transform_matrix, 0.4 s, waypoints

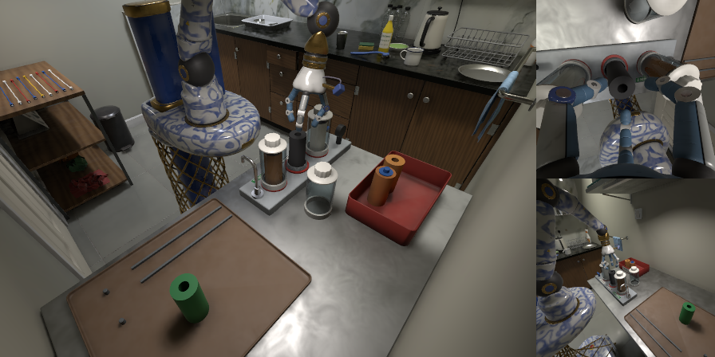R 423 84 200, -1 -22 -98, -56 -81 19, 61, tips 0 -38 147, 33 19 146, -34 19 147. Base. Camera 818 -453 582, -53 52 -67, 73 69 -4
matrix: 0.831 -0.557 -0.011 0.423 -0.545 -0.809 -0.221 0.084 0.114 0.190 -0.975 0.200; gripper: 0.061; thumb: 0.000 -0.038 0.147; index: 0.033 0.019 0.146; middle: -0.034 0.019 0.147
base: 0.000 0.000 0.000

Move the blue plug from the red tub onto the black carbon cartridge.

matrix: 0.944 -0.327 0.037 0.486 -0.317 -0.935 -0.159 0.098 0.087 0.138 -0.987 0.222; gripper: 0.023; thumb: 0.000 -0.017 0.147; index: 0.016 0.009 0.147; middle: -0.016 0.010 0.147
